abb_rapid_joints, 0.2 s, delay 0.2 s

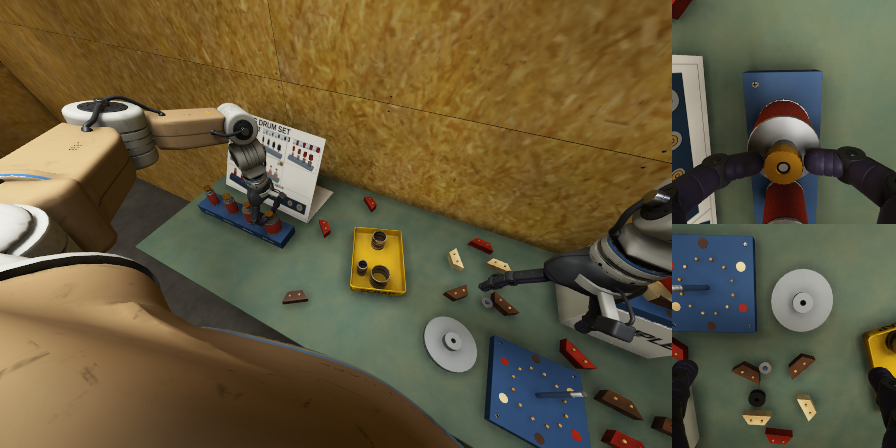R joints 108 28 -99 112 -84 14 84, 356 -201 262, 0 0 -100, 0 100 0, 126, tips 0 -74 146, 0 74 147. L joints 78 55 -94 78 -75 -4 116, 395 443 99, 0 0 -100, -100 -4 0, 27, tips 0 21 130, 0 -22 130. Torso joints 638. Base. Head 28 51. Camera 83 37 651, 55 29 -78, 47 -88 0
T_ROB_R: MoveAbsJ [108.0,28.0,-98.6,112.0,-83.9,14.4,83.6], vmax, fine, tool0;
T_ROB_R: g_MoveTo 126.1;
T_ROB_R: Set_thumb [0.0,-74.4,146.1];
T_ROB_R: Set_index [0.0,73.7,146.7];
T_ROB_L: MoveAbsJ [77.9,54.6,-93.6,78.5,-75.2,-4.4,116.1], vmax, fine, tool0;
T_ROB_L: g_MoveTo 26.6;
T_ROB_L: Set_thumb [0.0,21.5,129.8];
T_ROB_L: Set_index [0.0,-21.7,130.4];
Set_torso [637.8];
Set_base [0.0,0.0,0.0];
Set_head [27.9,51.5];

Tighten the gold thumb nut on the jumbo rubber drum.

T_ROB_L: MoveAbsJ [78.3,54.6,-94.2,78.5,-74.9,-4.0,124.5], vmax, fine, tool0;
T_ROB_L: g_MoveTo 22.6;
T_ROB_L: Set_thumb [0.0,22.5,129.9];
T_ROB_L: Set_index [0.0,-18.6,130.5];
